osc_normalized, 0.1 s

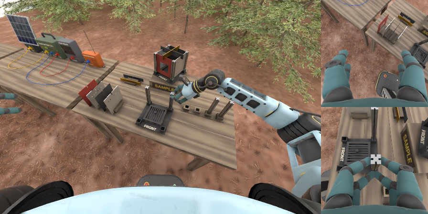R 525 -75 156, 25 60 -76, 94 -35 4, 13, tips 19 -12 130, 19 17 130, -19 5 130, -19 -5 130. L 271 441 381, 58 14 -80, 32 -95 5, 112, tips 19 66 131, 19 -66 131, -19 -66 131, -19 66 131. Base. Camera 127 1 596, 60 0 -80, 1 -100 0

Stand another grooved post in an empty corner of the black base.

[-0.002, 0.000, 0.002, 0.000, 0.000, 0.000, 1.00, 0.000, 0.000, 0.000, 0.000, 0.000, 0.000, 0.000, 0.000, 0.000, 0.000, 0.000, 0.000, 0.000, 0.000, 0.000, 0.000, 0.000, 0.000, -1.00, 0.000, 0.000, 0.000, 0.000, 0.000, 0.000, 0.000, 0.000, 0.000, 0.000, 0.000, 0.000, 0.000, 0.000, 0.000]
